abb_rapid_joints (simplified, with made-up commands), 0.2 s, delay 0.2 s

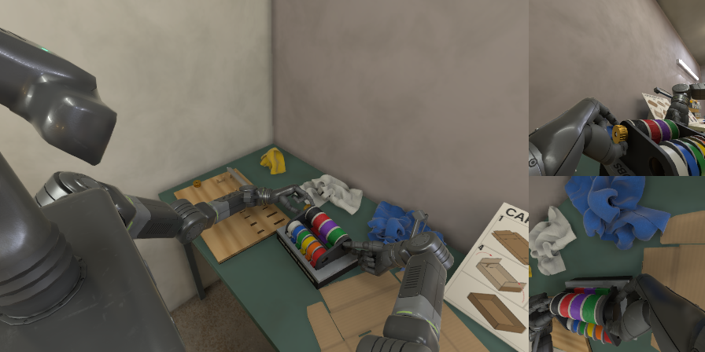R joints 57 4 -39 36 76 -78 66, 563 26 96, -40 89 -24, 42 -6 -91, 16, tips 14 23 125, 15 65 125, 7 44 63, -10 43 56, -22 42 51. L joints 36 18 0 34 121 -73 -74, 585 218 98, 23 -91 -35, -70 10 -71, 16, tips 15 -26 124, 15 -67 125, 7 -45 62, -10 -43 56, -22 -41 51. Torso joints 379. Base. Camera 71 -235 741, 48 64 -60, 79 -61 -3
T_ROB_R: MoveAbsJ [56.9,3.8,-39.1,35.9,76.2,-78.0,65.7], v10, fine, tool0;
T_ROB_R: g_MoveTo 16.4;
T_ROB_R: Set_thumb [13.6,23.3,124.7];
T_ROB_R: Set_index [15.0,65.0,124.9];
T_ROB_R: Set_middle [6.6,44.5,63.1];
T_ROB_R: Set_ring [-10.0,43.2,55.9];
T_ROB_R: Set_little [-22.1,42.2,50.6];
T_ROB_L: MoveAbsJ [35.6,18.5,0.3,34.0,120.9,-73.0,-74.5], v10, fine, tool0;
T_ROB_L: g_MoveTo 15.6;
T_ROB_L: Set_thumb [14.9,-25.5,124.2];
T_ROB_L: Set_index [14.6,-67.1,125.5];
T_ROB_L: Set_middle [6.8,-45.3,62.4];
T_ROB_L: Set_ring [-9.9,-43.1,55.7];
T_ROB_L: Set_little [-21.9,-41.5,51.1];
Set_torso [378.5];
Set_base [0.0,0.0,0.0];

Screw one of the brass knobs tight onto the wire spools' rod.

T_ROB_R: MoveAbsJ [55.8,4.8,-39.5,39.2,75.1,-76.9,66.4], v80, fine, tool0;
T_ROB_R: g_MoveTo 15.2;
T_ROB_R: Set_thumb [14.0,22.6,124.7];
T_ROB_R: Set_middle [6.6,44.6,63.1];
T_ROB_R: Set_ring [-10.2,43.4,55.7];
T_ROB_R: Set_little [-21.7,42.2,50.5];
T_ROB_L: MoveAbsJ [34.7,19.0,-0.4,36.4,120.1,-71.4,-71.4], v50, fine, tool0;
T_ROB_L: g_MoveTo 14.3;
T_ROB_L: Set_thumb [15.2,-24.9,124.2];
T_ROB_L: Set_middle [6.8,-44.6,63.2];
T_ROB_L: Set_ring [-10.0,-43.4,55.4];
T_ROB_L: Set_little [-21.2,-41.5,51.8];
Set_base [0.0,0.1,0.0];
